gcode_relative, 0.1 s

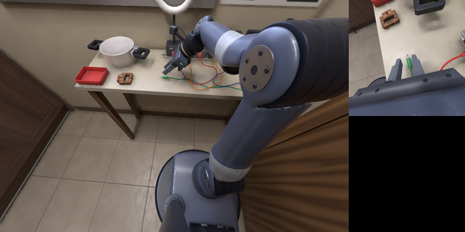R 477 237 855, 4 66 -75, 100 -5 0, 27. Base. Camera 8 159 1228, 51 4 -86, 8 -100 0

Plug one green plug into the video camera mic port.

G91 G1 X0.3 Y-0.2 Z-6.6
